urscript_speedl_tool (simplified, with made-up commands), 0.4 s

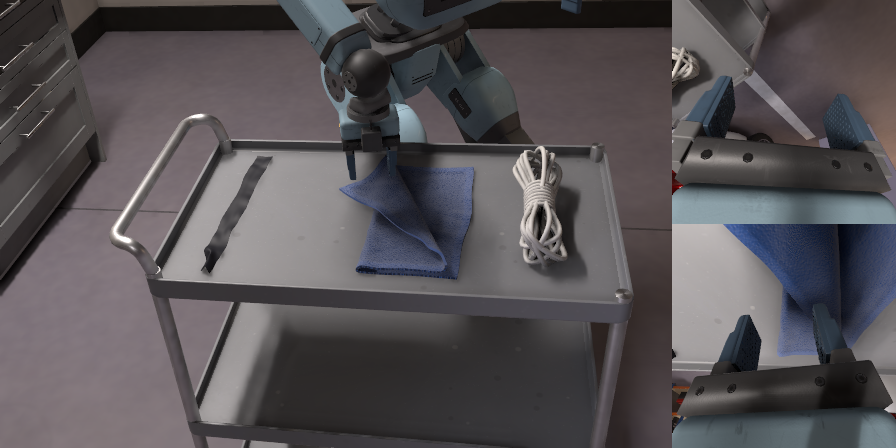R 3 730 1159, 0 100 0, 100 0 7, 56. L 424 566 1430, 0 100 0, 82 0 58, 94. Camera 1680, -5 59 81, 100 8 0

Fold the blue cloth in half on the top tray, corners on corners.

right: speedl(in_tool([0.180, -0.092, 0.057, -0.01, -0.01, -0.31]), a=5)
right: rq_move(103)
left: speedl(in_tool([0.000, 0.000, 0.000, 0.00, 0.00, 0.00]), a=5)
left: rq_move(0)
